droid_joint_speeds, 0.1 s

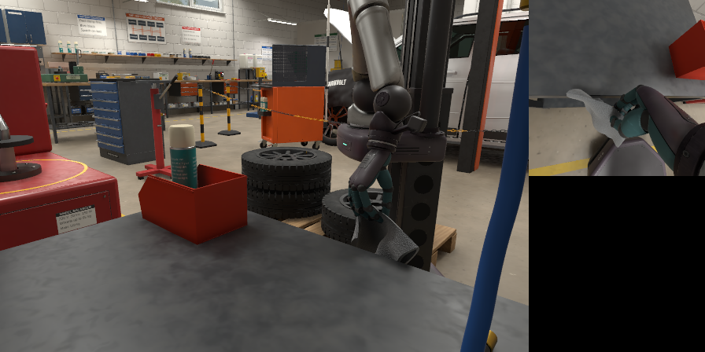R joints -63 37 20 110 126 -29 -68, 159 453 63, -37 7 -93, 90 26 -34, 0, tips 17 43 121, 21 59 125, 4 57 124, -13 55 122, -27 83 109. Torso joints 480. Camera 430 1182 346, -3 -97 -26, -100 3 0

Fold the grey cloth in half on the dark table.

[0.30, 0.26, 0.15, -0.42, 0.62, -0.32, -0.24, 1.00, 0.000, 0.000, 0.000, 0.000, 0.000, 0.000, 0.000, 0.000, 0.000, 0.000, 0.000, 0.000, 0.000, 0.000, 0.000, -0.002]
